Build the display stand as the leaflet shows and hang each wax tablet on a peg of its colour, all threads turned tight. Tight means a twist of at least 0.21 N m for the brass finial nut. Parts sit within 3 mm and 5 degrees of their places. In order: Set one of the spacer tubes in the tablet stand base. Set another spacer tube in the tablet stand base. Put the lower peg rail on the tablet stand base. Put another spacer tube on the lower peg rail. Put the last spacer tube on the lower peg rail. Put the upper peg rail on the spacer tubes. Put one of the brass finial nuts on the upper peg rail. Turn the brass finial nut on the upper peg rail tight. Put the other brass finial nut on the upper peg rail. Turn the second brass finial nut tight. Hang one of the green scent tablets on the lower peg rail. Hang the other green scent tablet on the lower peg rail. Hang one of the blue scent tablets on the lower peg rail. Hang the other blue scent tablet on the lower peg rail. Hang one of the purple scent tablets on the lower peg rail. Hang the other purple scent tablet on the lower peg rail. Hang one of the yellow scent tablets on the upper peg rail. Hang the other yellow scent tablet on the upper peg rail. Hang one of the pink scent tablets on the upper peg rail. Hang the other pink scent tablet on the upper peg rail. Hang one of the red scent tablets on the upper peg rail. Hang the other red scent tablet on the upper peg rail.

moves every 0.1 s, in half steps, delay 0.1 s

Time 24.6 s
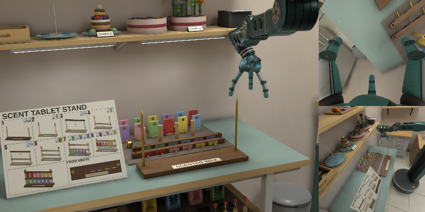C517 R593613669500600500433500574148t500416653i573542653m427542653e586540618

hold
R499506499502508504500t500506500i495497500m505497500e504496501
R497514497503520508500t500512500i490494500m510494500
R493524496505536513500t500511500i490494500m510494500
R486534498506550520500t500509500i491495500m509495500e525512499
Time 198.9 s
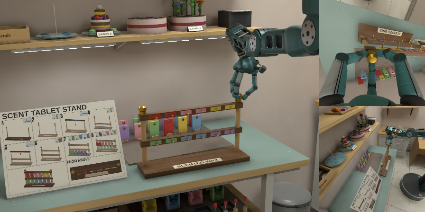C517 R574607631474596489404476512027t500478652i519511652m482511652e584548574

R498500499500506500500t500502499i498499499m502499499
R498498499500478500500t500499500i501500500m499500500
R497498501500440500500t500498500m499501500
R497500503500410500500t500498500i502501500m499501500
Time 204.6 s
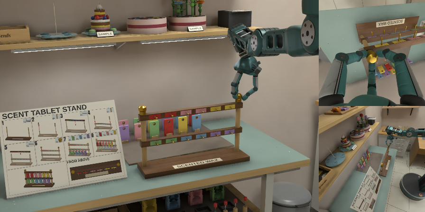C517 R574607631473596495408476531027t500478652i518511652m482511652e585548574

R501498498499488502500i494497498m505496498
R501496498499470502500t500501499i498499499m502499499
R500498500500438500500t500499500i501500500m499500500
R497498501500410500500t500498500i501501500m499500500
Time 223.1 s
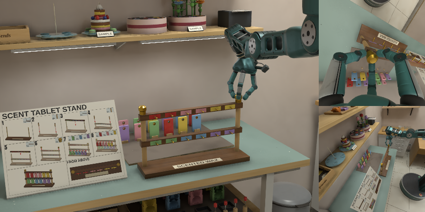C517 R575607631481596479407476472031t500476651i519511652m479512652e582551573

R493500502502392501500
R496500501502394501500t500501500m502499499
R496500501502400501500t500498501i501500500m502499500
R496500501500426500500t500499501i499500500m500500501
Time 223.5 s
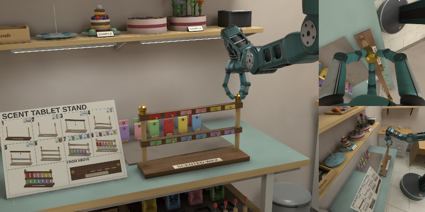C517 R574607631502596472456476413030t500476651i519511652m480512652e580563569

R498500499500460500500t500502499i495497498m504498499
R500500500500494500500t500506497i491495496m508495496
R504500501500524500500t500504499i494497498m505497498
R504500501500560500500t500504499i494496497m504498498
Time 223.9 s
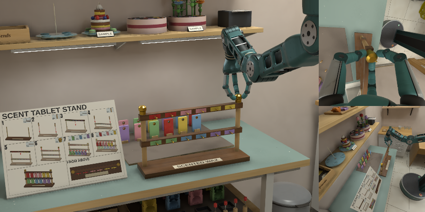C517 R574607631512596475488476404028t500476651i518511652m482511652e580567567

R506500500500590500500m505497498
R506500500500604500500
R506500500500604500500
R505500498500606500500
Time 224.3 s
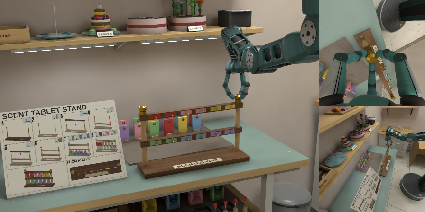C517 R574608631495596473437476427027t500477652i518510652m482511652e580560570

R505500498500606500500
R506500496500606500500
R504498495500600500500t500504498i493496497m507496496
R503498497498574499500t500505498i492496497m509495496
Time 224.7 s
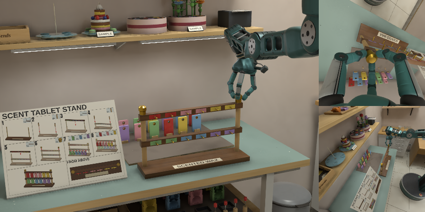C517 R574608631477596485403476494027t500477652i518510651m481511652e583550573

R503500499498544499500t500505498i491495496m510494495
R503498499500520500500
hold
Rm511494495
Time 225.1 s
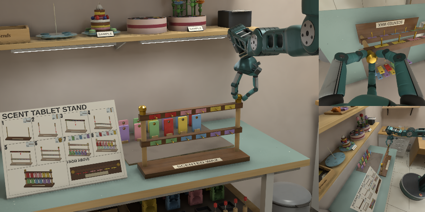C517 R574608630473596494408476531026t500478651i517510651m481511652e585548574

Ri491496496
R503498499500498500500t500503499i493497497m508495496
R502498501500488500500t500501500i498499499m503498499
R502500501500470500500t500499500i501500500m499500500
